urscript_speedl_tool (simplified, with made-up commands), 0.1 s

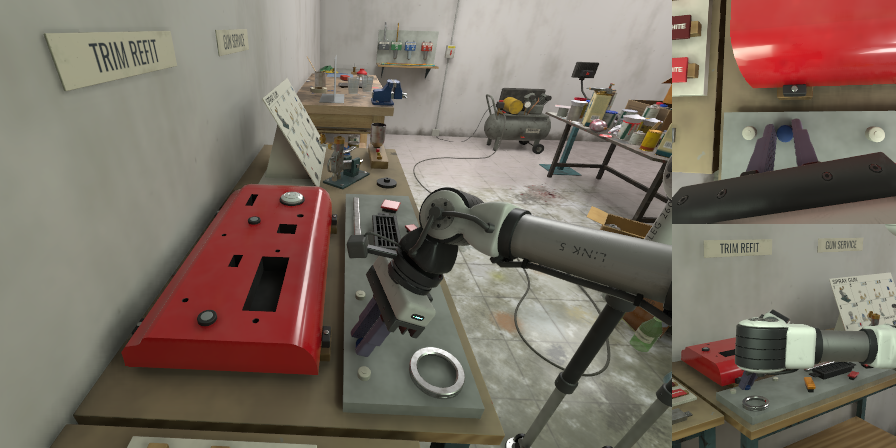R 50 396 337, -45 89 -8, -17 0 98, 22. Base. Camera 1275, 1 51 86, 100 -3 0

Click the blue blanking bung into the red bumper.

speedl(in_tool([0.000, 0.000, 0.000, 0.00, 0.00, 0.00]), a=5)
rq_move(255)
set_base([0.000, 0.000, 0.00])
